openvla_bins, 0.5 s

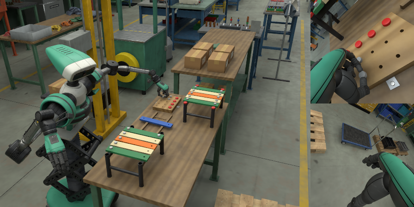R -418 261 1355, 2 87 49, 52 41 -75, 96, tips 15 -12 123, 21 106 124, 4 106 125, -13 107 122, -28 104 102. L 67 -49 2468, 2 88 48, -92 -18 36, 4, tips 18 -32 106, 18 -60 108, 7 -43 67, -9 -40 59, -21 -40 53. Base. Camera 1179, -2 -88 -48

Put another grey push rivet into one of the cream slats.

128 128 128 128 128 128 255 128 128 128 128 128 128 128 128 128 128 128 128 128 128 128 129 100 101 128 128 128 0 128 128 128 128 128 128 128 127 125 127 127 127 128 127 127 128 128 128
